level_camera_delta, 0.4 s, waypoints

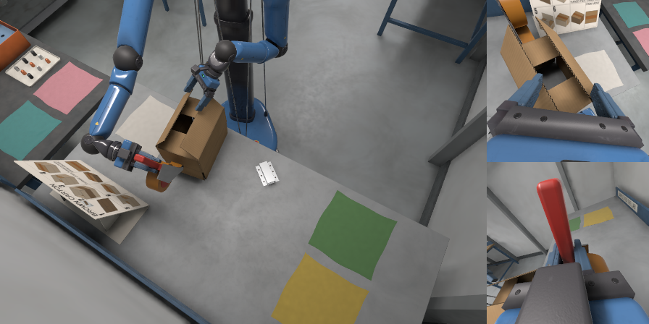R -341 916 431, 94 17 -31, -34 25 -90, 26. L -238 949 728, -62 71 -34, -49 0 87, 94. Base. Camera 1239, -4 90 43, 100 5 0

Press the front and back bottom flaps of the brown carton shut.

R501498501500500500474 L500510500 B500500500
